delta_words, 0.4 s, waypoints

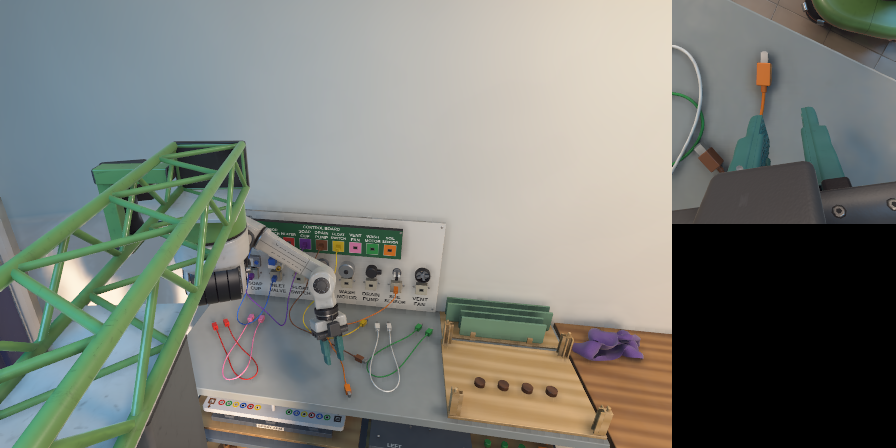R -7 839 915, 14 94 -30, -90 0 -43, 30. Base. Camera 930, 0 42 91, 100 0 0

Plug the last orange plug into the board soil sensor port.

R right 35 down 58 near 29 tipnear 22 cw 11 tipright 7 B500500500
